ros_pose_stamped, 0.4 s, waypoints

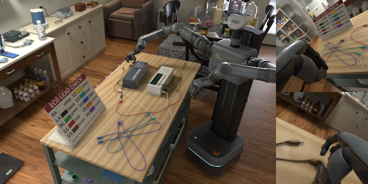R 386 -797 32, 7 6 -100, 26 -96 -4, 11, tips 17 27 108, 26 66 109, 6 44 75, -13 40 67. L 614 143 295, 16 -11 -98, -84 51 -20, 0, tips 15 -42 122, 24 -52 125, 6 -52 125, -13 -52 121. Base. Camera 1586 873 1129, -50 -65 -57, -79 61 0
right_pose: {position: {x: 0.3860, y: -0.7974, z: 0.0322}, orientation: {x: -0.990, y: -0.131, z: -0.040, w: 0.025}}
right_gripper: {position: 0.0109}
right_thumb: {thumb_x: 0.0173, thumb_y: 0.0273, thumb_z: 0.1077}
right_index: {index_x: 0.0257, index_y: 0.0657, index_z: 0.1089}
right_middle: {middle_x: 0.0056, middle_y: 0.0437, middle_z: 0.0748}
right_ring: {ring_x: -0.0131, ring_y: 0.0400, ring_z: 0.0665}
left_pose: {position: {x: 0.6141, y: 0.1426, z: 0.2952}, orientation: {x: -0.487, y: 0.868, z: -0.088, w: 0.045}}
left_gripper: {position: 0.0000}
left_thumb: {thumb_x: 0.0154, thumb_y: -0.0419, thumb_z: 0.1221}
left_index: {index_x: 0.0239, index_y: -0.0521, index_z: 0.1248}
left_middle: {middle_x: 0.0056, middle_y: -0.0516, middle_z: 0.1250}
left_ring: {ring_x: -0.0130, ring_y: -0.0516, ring_z: 0.1210}
base: {forward: 0.0000, left: 0.0000, turn_left: 0.000}

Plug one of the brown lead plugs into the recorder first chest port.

right_pose: {position: {x: 0.3872, y: -0.7965, z: 0.0237}, orientation: {x: -0.990, y: -0.132, z: -0.040, w: 0.022}}
right_gripper: {position: 0.0110}
right_thumb: {thumb_x: 0.0174, thumb_y: 0.0272, thumb_z: 0.1077}
right_index: {index_x: 0.0260, index_y: 0.0662, index_z: 0.1082}
right_middle: {middle_x: 0.0056, middle_y: 0.0438, middle_z: 0.0741}
right_ring: {ring_x: -0.0132, ring_y: 0.0399, ring_z: 0.0666}
left_pose: {position: {x: 0.6139, y: 0.1424, z: 0.2953}, orientation: {x: -0.487, y: 0.868, z: -0.088, w: 0.045}}
left_thumb: {thumb_x: 0.0161, thumb_y: -0.0429, thumb_z: 0.1219}
left_index: {index_x: 0.0239, index_y: -0.0509, index_z: 0.1246}
left_middle: {middle_x: 0.0056, middle_y: -0.0502, middle_z: 0.1243}
left_ring: {ring_x: -0.0126, ring_y: -0.0517, ring_z: 0.1210}
